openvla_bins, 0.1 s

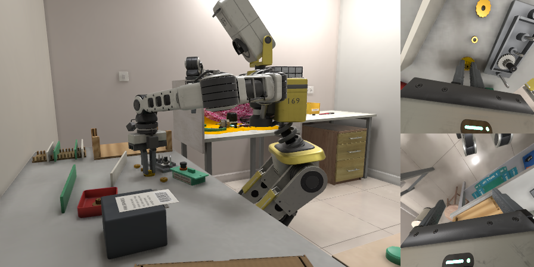R -30 -111 1295, 2 99 17, 1 17 -99, 110. L -164 116 891, 2 99 16, 81 -11 57, 14. Base. Camera 1022, -2 -99 -17

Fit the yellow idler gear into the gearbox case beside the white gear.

128 128 128 128 128 128 255 128 125 127 128 128 128 21 128 128 128
